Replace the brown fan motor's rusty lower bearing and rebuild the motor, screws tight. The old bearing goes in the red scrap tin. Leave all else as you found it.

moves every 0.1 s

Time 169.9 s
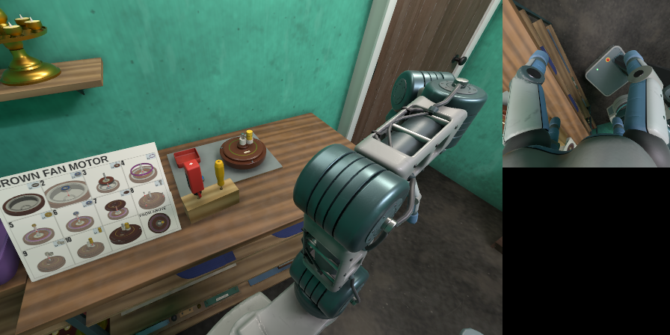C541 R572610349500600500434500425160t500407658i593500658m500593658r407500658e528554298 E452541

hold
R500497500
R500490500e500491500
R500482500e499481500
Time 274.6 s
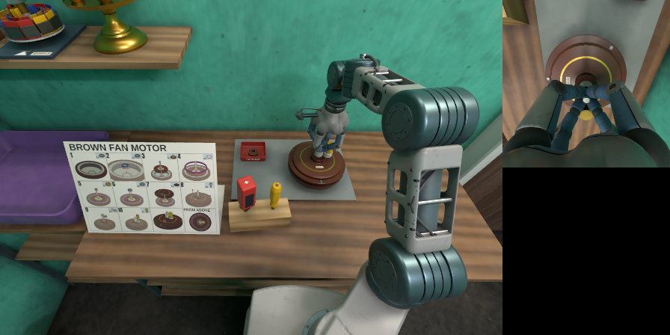C551 R559649393500600500566500575006t500488655i513500656m500512656r488500655e568563324 E509551

R500499498
R500500499
R500501499
R500501499
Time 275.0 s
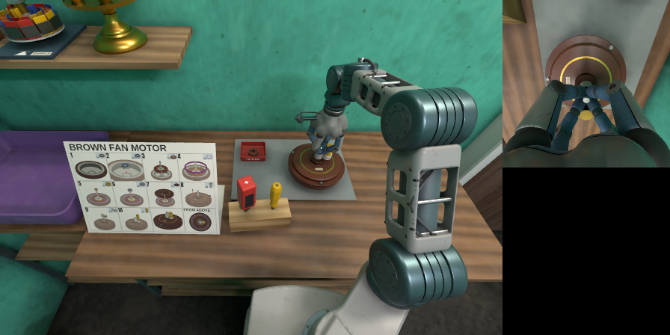C551 R559652393500600500566500575006t500488655i513500656m500512656r488500655e568564325 E509551

R500500499
R500499499
hold
hold
R500504499t500520487i469500478m500469478r530500478
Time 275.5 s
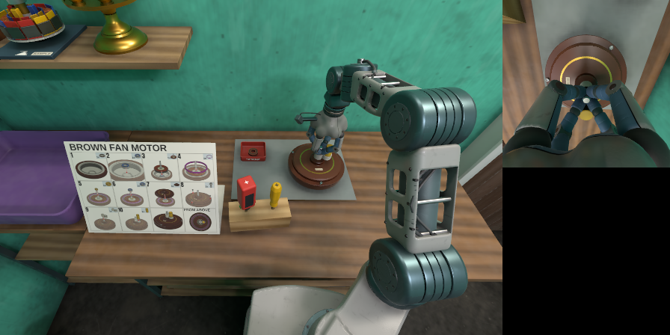C551 R559652394500600500566500575006t500488655i513500656m500512656r488500655e568564326 E509551

Rt500500501i501500500m500501500r501500500
Rt500498500i502500500m500502500r498500500
Rt500496500i504500500m500504500r496500500
Rt500489500i510500500m500511500r489500500
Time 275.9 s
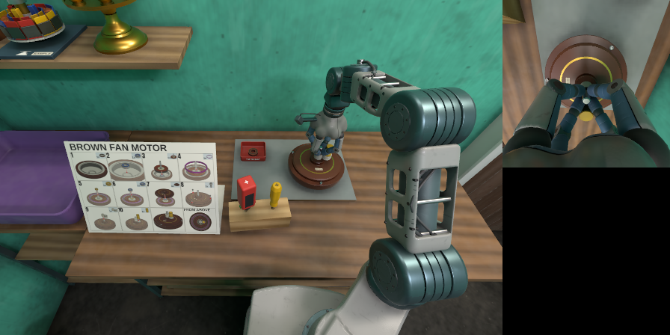C551 R559653394500600500566500575013t500484656i516500656m500516656r484500656e568564326 E509551

Rt500482500i518500500m500518500r482500500
Rt500485501i514500501m500515501r484500501
Rt500492501m500509501r491500501
Rm500502501
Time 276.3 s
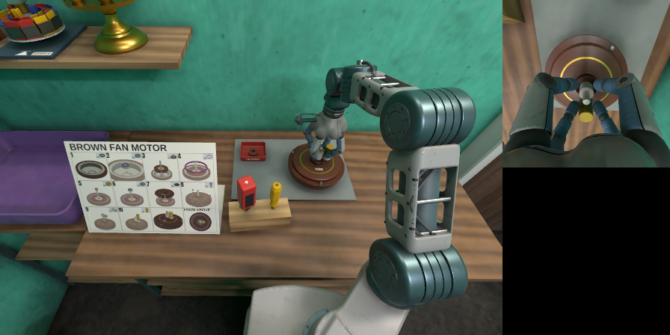C551 R559653393500600500566500575044t500468657i531500657m500531658r469500657e568564326 E509551

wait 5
R500501501
hold
R500500501
hold
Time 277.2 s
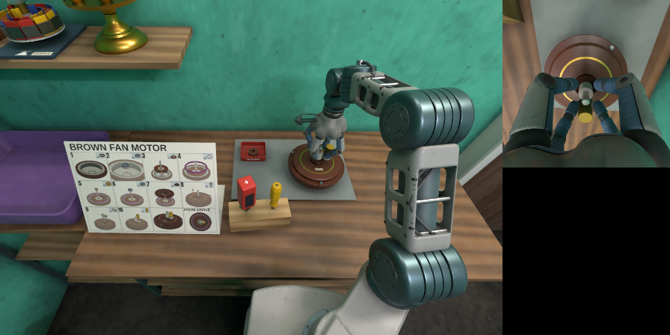C551 R559653394500600500566500575044t500468657i531500657m500531658r469500657e568564326 E509551

hold
R500494500t500494500i507500500m500507499r493500500
R500486500t500491500i509500500m500509499r491500500
R499473499m500509500
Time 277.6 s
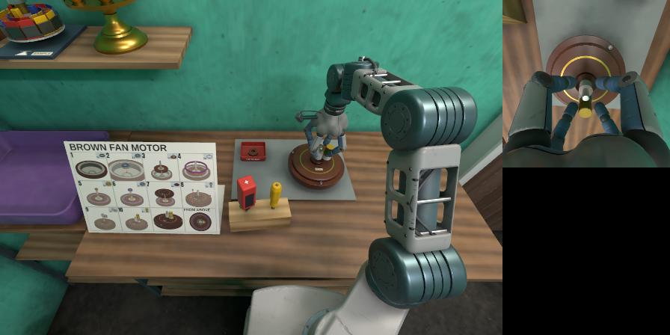C551 R559649394500600500566500575056t500462657i537500657m500537657r463500657e568564326 E509551

R495465497500498500500t500496500
R483467489500492500500
R470475481500486499500m500501500
R460481475500481499500
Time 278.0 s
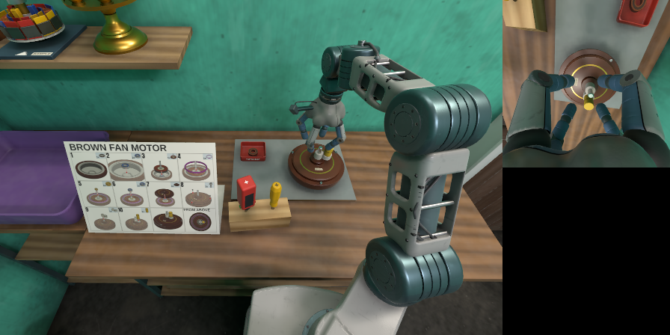C551 R550637388500600501554499584062t500460657i540500657m500541657r460500657e566559319 E509551

R457484473499480500500
R457485471499479500500
R457486471499479500500
R458485469499479500500
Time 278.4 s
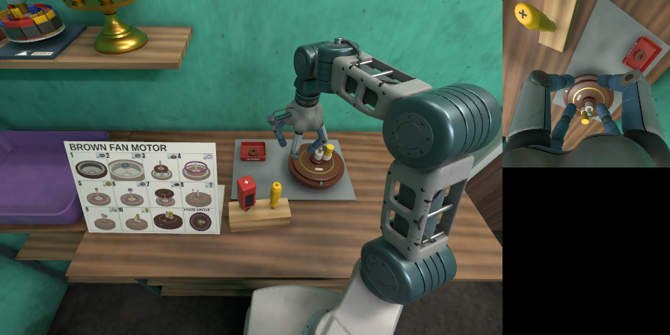C551 R534631377500600500529499596062t500460657i540500657m500541657r460500657e561555311 E509551

R459485468499480500500
R460485468500480501500
R461486467500479501500
R462485465499479500500
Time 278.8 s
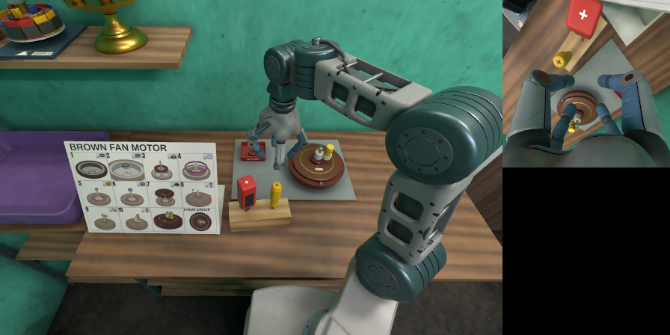C551 R515624361500600501495499600062t500460657i540500657m500541657r460500657e558552304 E509551

R462485465499479500500
R463486465499480500500
R467487467500482500500
R474492473500484500500
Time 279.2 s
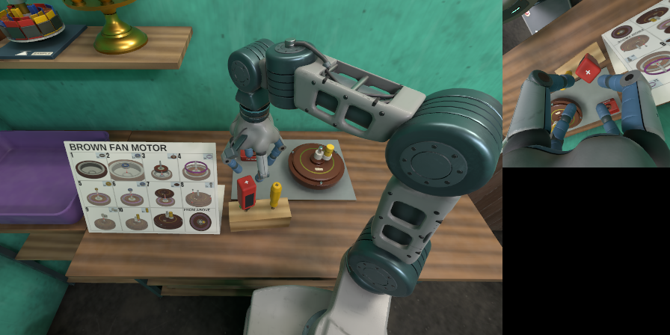C551 R500618347500600501467499594062t500460657i540500657m500541657r460500657e555550300 E509551

R481498480499488500500
R489505489499493500500
R495510495
hold
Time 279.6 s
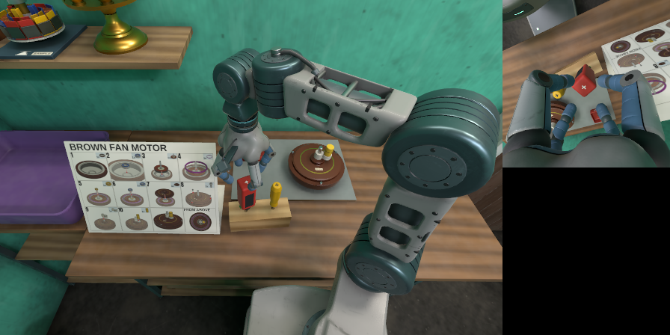C551 R496620342500600500459500591062t500460657i540500657m500541657r460500657e553550299 E509551

R500502500
hold
hold
R500500500
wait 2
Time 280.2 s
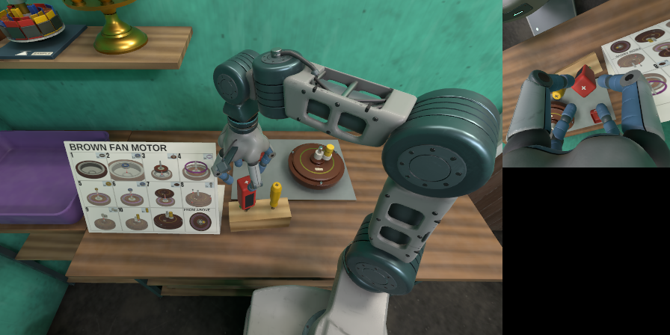C551 R495621342500600500459500591062t500460657i540500657m500541657r460500657e553550299 E509551

R502505499
R504512497
R503522498
R502530499500499500500
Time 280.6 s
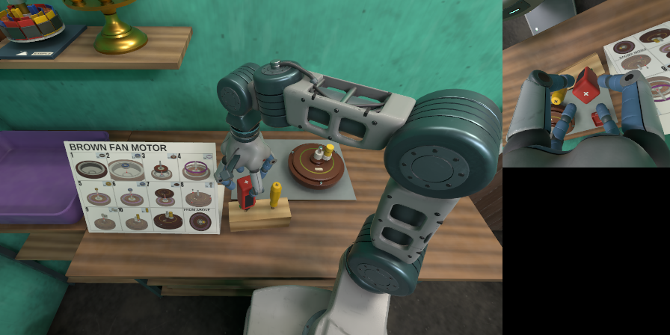C551 R496628342500600500459500591062t500460657i540500657m500541657r460500657e553550299 E509551

R500535500500499501500
R499534500501500502500
R500526500
R501517500501500502500
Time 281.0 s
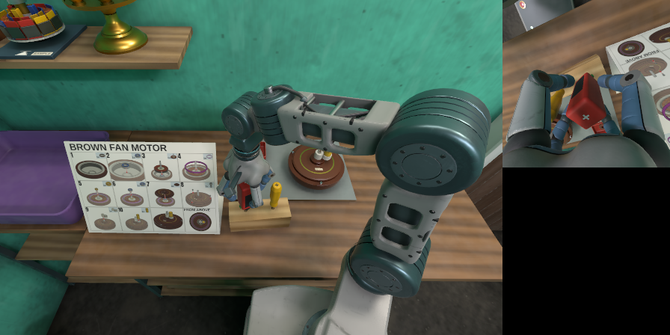C551 R496640342499600501458499591062t500460657i540500657m500541657r460500657e552551300 E509551

R500508500
hold
hold
Rt500505500i496500500m500495500r504500500
hold
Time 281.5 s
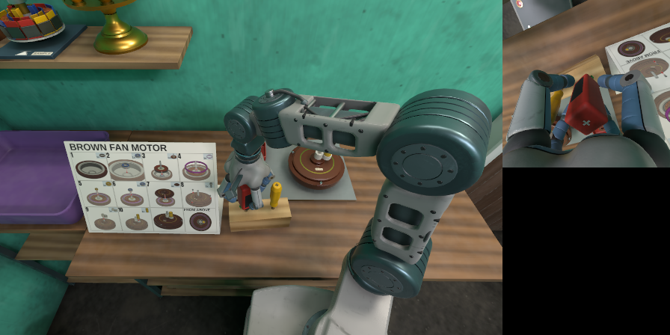C551 R496642342498600501458498591061t500460657i540500657m500540657r460500657e552551300 E509551

Rr504500500
Rt500505500i496500500m500495500r504500500
Ri496500500m500495500r504500500
Rt500505500r504500500
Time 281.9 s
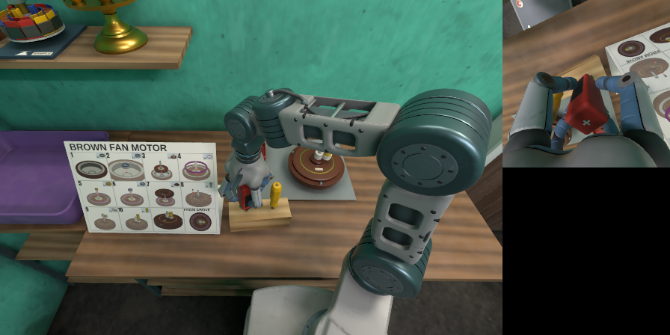C551 R496642342497600501458498591048t500467657i535500657m500534657r465500657e552551300 E509551

Rt500505500i496500500m500495500r504500500
Rt500505500i496500500m500496500r504500500
Rt500505500m500496500r504500500
Rt500500501i496500500m500501500r504500500
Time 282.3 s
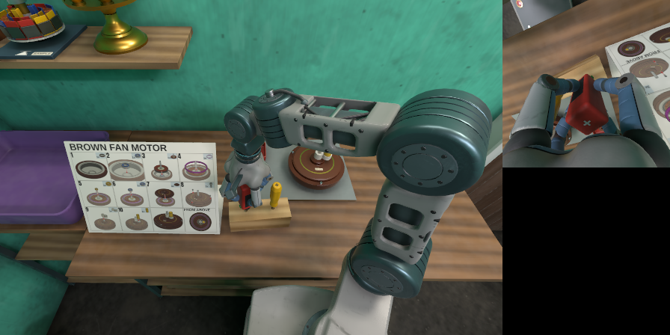C551 R496642342497600501458498591040t500472658i531500657m500530658r470500657e552551300 E509551

Rt500499500i496500501r504500501
Ri501500501r504500501
Rt500510496i488500495m500486495r512500495
Rt500527486i464500478m500462478r536500478
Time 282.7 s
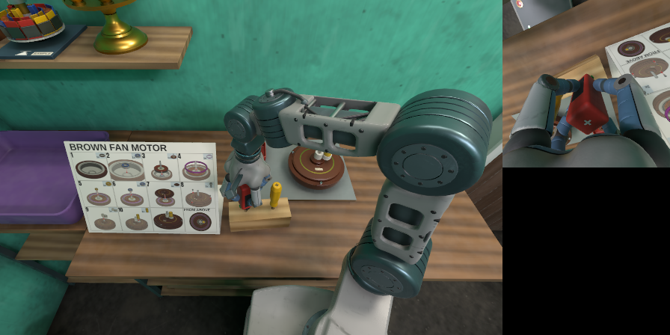C551 R496641342497600501458498591039t500472657i530500658m500530657r472500658e552551300 E509551

Rt500533481i455500469m500454469r544500468
Rt500531482
Rm500456471r542500470
hold
Rm500456470
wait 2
R499493500500500499500
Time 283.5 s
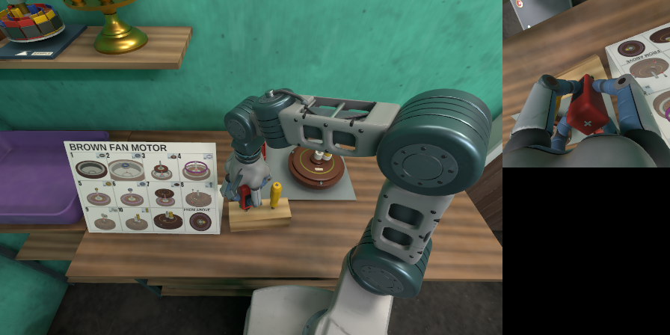C551 R496642342498600501458498591035t500474656i528500657m500528657r474500657e552551300 E509551

R499486501
R499475501499500499500
R499465501499500498500
R499459502t500533479i453500464m500452464r546500464
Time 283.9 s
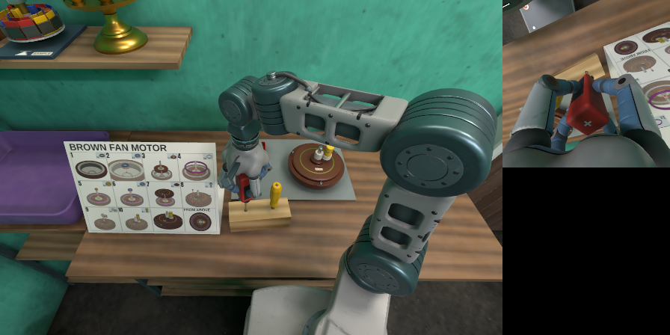C551 R496630342500600501458499591035t500474656i528500657m500528657r474500657e553551300 E509551

R501459504t500537475i449500458m500448457r550500457
R511468516t500540472i446500452m500445451r553500451
R519479529e503504508
R525491539
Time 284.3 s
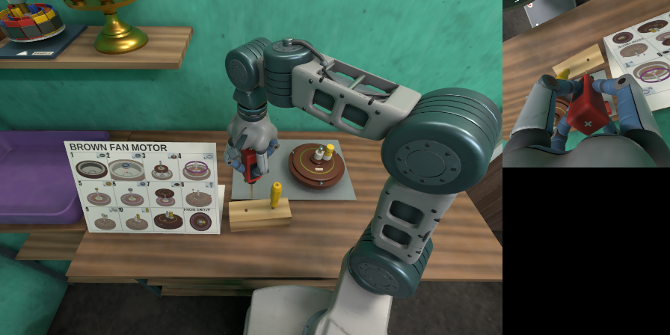C551 R501618351500600500458500591034t500475656i528500657m500528656r474500657e554551300 E509551

R529497543i446500452
R529500546500500500500
R529500546
R530500545
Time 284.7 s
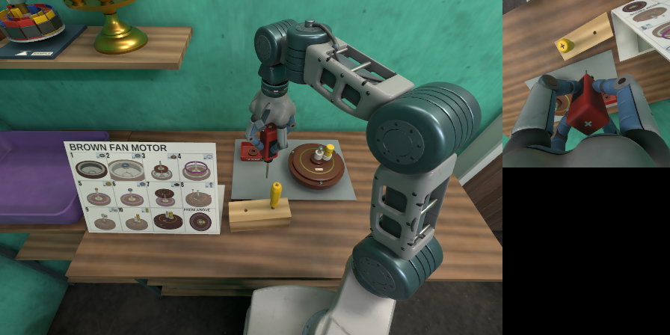C551 R514618370500600500458500591034t500475656i528500657m500528656r474500657e554554309 E509551

R529500545
R529500545
R531500545
R534500541
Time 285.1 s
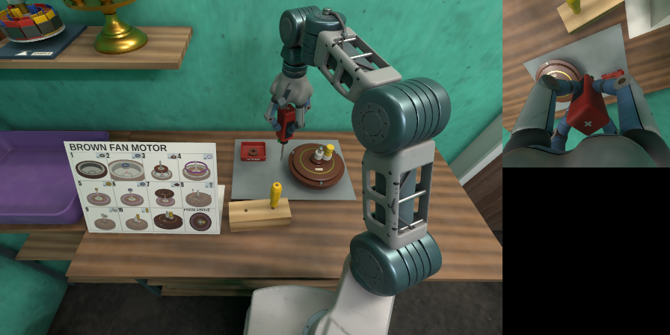C551 R525618387500600499458501591034t500475656i528500657m500528656r474500657e554558321 E509551

R537500538
R541499533
R545499528
R548499521
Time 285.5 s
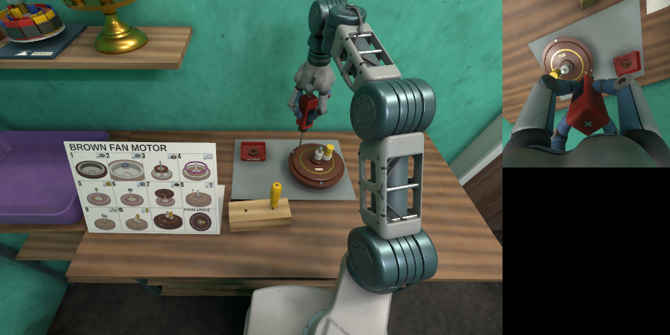C551 R545619403500600500458500591034t500475656i528500657m500528656r474500657e557564332 E509551

R551499515e521512513
R553498509e525510508
R553499504
R548499500
